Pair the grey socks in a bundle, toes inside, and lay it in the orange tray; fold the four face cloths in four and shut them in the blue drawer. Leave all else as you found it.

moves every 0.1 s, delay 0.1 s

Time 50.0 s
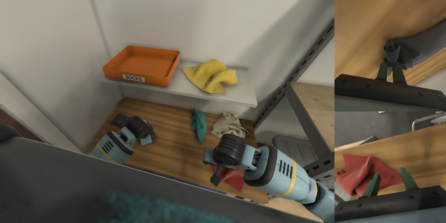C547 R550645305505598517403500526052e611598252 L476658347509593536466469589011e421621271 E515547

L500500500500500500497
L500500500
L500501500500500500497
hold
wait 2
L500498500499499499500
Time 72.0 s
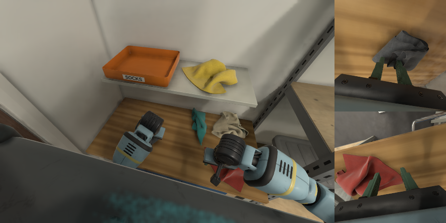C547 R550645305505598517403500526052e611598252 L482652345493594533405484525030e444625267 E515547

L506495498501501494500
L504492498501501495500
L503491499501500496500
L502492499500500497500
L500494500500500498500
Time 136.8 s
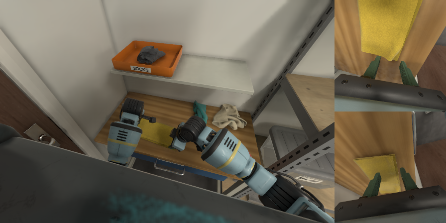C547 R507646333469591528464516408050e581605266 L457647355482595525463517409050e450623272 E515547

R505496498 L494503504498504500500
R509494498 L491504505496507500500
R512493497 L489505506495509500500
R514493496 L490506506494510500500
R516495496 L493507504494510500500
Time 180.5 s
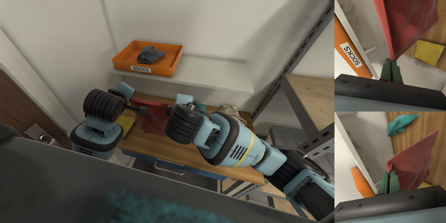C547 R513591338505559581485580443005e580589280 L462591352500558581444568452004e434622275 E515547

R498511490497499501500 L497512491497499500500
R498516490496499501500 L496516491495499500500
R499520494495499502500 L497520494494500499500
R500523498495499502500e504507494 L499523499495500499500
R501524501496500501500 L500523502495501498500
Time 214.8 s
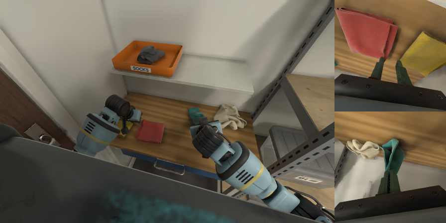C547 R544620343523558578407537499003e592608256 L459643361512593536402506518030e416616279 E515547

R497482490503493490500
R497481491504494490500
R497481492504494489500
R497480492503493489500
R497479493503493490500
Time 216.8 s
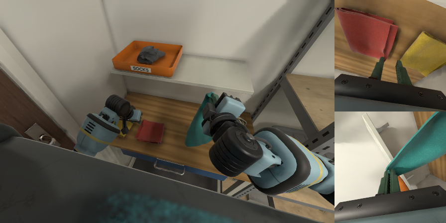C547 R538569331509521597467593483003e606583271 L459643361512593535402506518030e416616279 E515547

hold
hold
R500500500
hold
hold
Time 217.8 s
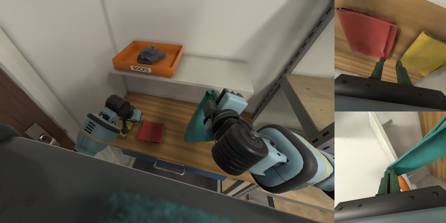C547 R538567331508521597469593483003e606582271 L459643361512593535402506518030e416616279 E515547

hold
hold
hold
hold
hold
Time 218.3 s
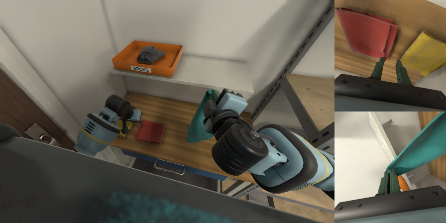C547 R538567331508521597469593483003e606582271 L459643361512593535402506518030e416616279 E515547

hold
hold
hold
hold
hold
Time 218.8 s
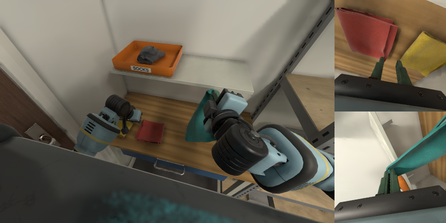C547 R538567331508521597469593483003e606582271 L459643361512593535402506518030e416616279 E515547

hold
hold
hold
hold
hold
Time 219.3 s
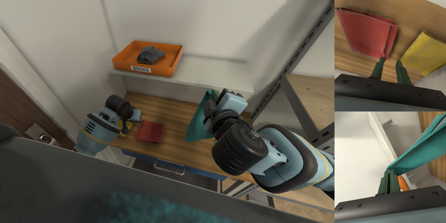C547 R538567331509521597469593483003e606582271 L459643361512593535402506518030e416616279 E515547

hold
hold
hold
hold
hold
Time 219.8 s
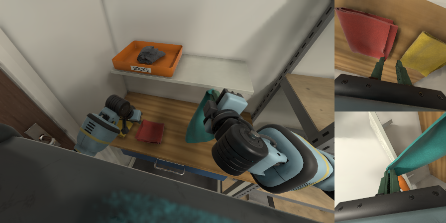C547 R538567331509521597469593483003e606582271 L459643361512593535402506518030e416616279 E515547

hold
hold
hold
hold
hold
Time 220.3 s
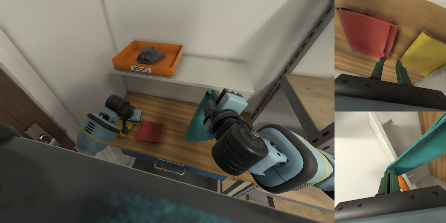C547 R538567331509521597469593483003e606582271 L459643361512593535402506518030e416616279 E515547

hold
hold
hold
hold
hold
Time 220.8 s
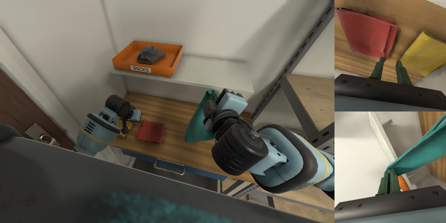C547 R538567331508521597469593483003e606582271 L459643361512593535402506518030e416616279 E515547

hold
hold
hold
hold
hold
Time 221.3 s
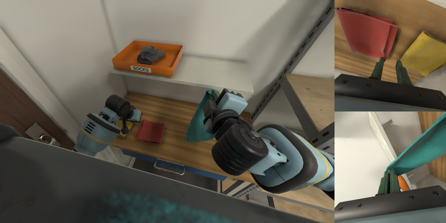C547 R538567331508521597469593483003e606582271 L459643361512593535402506518030e416616279 E515547

hold
L502501500500499499500
L506501498499496495500
L511502496497493491500e504503498
L516502495495491487500e503502499
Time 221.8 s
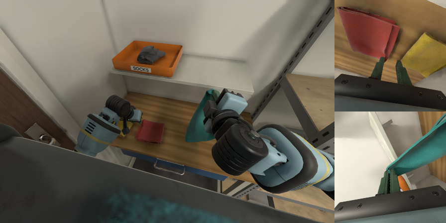C547 R538567331509521597469593483003e606582271 L461643361515592535402511514030e417617278 E515547

L520502494493488484500e505503498
L524501493491485480500e507504496
L528501492488482478500e508504495
L530498491486480476500e509504495
L532495490484479474500e509505493
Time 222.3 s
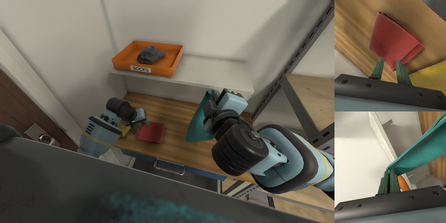C547 R538567331508520598469594483003e606582271 L474644357539588527412544482030e421619276 E515547

L532493490480479472500e510506493
L531489491478478472500e510505494
L530487491476478472500e510505493
L527484493474480473500e510505493
L525483494473481474500e511505493
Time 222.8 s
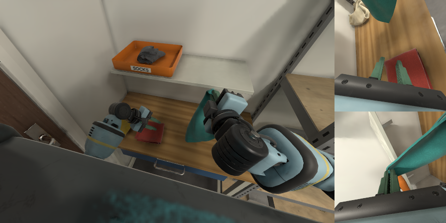C547 R538567331509521597469594483003e606582271 L491638352571568518461560431030e427622273 E515547

L521481495473483475500e510504493
L517481496474485477500e509503493
L514482498476487479500e508503494
L511485498478490481500e507503494
L508487499481492484500e506503495
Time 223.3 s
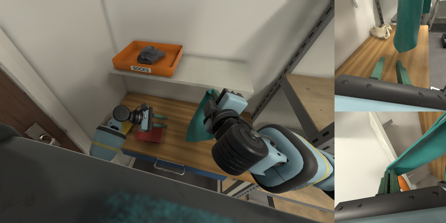C547 R538567331508521597469593483003e606582271 L501628350591539516506525403030e431624269 E515547

L506488501484494488500e505502497
L503492500488496491500e504501498
L502494500493497494500
L501498500
hold
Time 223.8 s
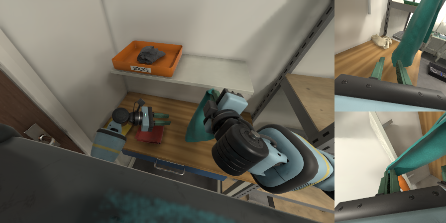C547 R538567331508520598469594483003e606582271 L503624350595526517518500402030e433625268 E515547

hold
hold
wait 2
L502502498500499501500
L505507493499497503500e497502491
L509511486498494504500e495504482
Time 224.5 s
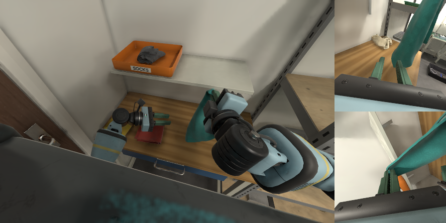C547 R538567331508521597469593483003e606582271 L504624349595527518519500402030e433625266 E515547

L512513480499490505500e494506473
L515510473500488504500e493507466
L517502468501488501500e492505462
L517492465502488498500e492503461
L515484464503489495500e492500462
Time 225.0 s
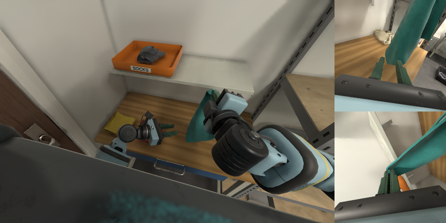C547 R538567331508520598469594483003e606582271 L512628336587533536538501407030e429628247 E515547

L512480466503491493500e493499465
L508477473503494492500e494498473
L505484482502496494500e496498482
L502491491501498497500e497499491
L501497497e498500498
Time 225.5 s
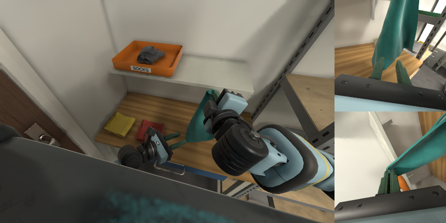C547 R538567331508520598469594483003e606582271 L517619321584521549550501413030e427627234 E515547

hold
hold
hold
hold
hold
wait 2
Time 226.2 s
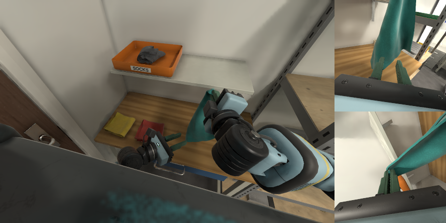C547 R538567331508521597469593483003e606582271 L517618321585521549550500413030e426627234 E515547

R499500501
R497500503
R494500505e497496504
R492500506e495496506
R491499508
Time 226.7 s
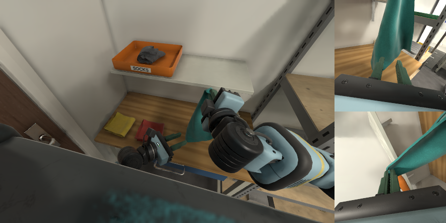C547 R536567333508520598469594483003e604581273 L517618321585521549550501413030e426627235 E515547

R489500510
R487499512
R486500513
R485500513
R486500512
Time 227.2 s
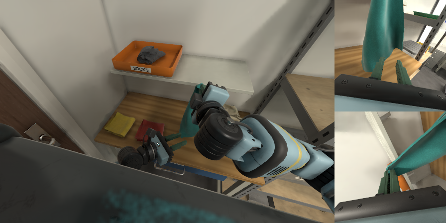C547 R529567339509521597469593483003e597581278 L517618321585521549550500413030e426627234 E515547

R487500511
R488500510
R490500509
R492500507
R494500505
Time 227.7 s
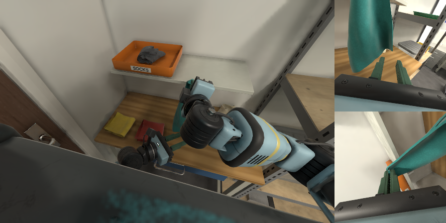C547 R523567345509521597469593483003e590581281 L517618321585521549550500413030e426627235 E515547

R497500503
R498500502
hold
hold
hold
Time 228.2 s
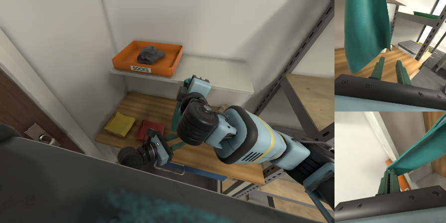C547 R521567346509521597469593483003e589581281 L517618321585521549550500413030e426627235 E515547

hold
hold
hold
L502500502500500499500
L505499504500499499500
L509499506
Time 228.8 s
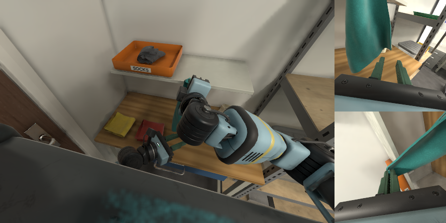C547 R521567346508521597469593483003e589581281 L517618322585520549550500413030e428627235 E515547

L512499508500499500500
L514499510501498499500
L515498511
L515499510500498499500
L516499510500498499500
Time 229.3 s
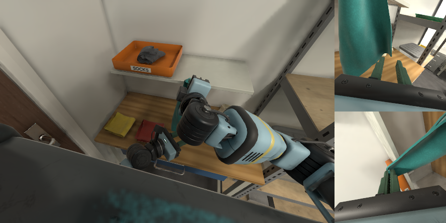C547 R521567346509521597469593483003e589581281 L524618327584519552552500415030e437628238 E515547

L516499511
L515500511501499499500
L515501510e509500512
L515502510e507500514
L513503509e506499513
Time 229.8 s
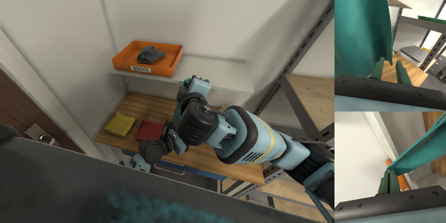C547 R521567346509521597469593483003e589581281 L533618333583517553554500416030e444628244 E515547

L511503507e504499511
L508502505e503500508
L505502503e503500504
Le502500501
L501499500
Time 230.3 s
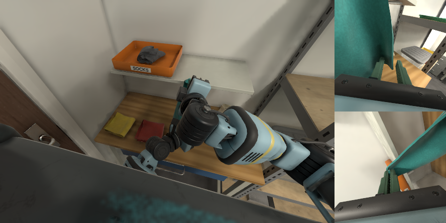C547 R521567346509521597469593483003e589581281 L538619336583517553554500416030e446628248 E515547

L500501500
hold
hold
hold
hold
hold
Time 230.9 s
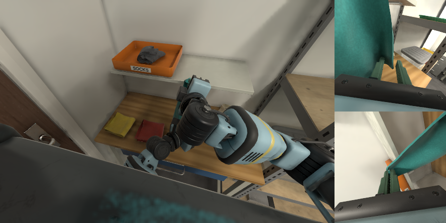C547 R521567346508521597469593483003e589581281 L538619336583517553554500416030e446628248 E515547

hold
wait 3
L500500500500500500497
hold
hold
L500500500500500500497
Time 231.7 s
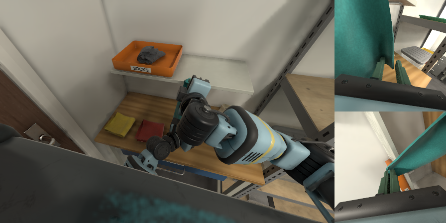C547 R521567346508521597469593483003e589581281 L538619336583517553554500416027e446628248 E515547

hold
L500500500500500500497
hold
L500500500500500500497
hold
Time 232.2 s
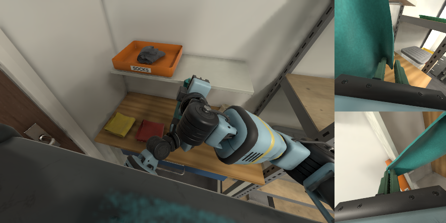C547 R521567346508521597469593483003e589581281 L538619336583517553554500416018e446628248 E515547

L500500500500500500497
hold
L500500500500500500497
hold
L500500500500500500497
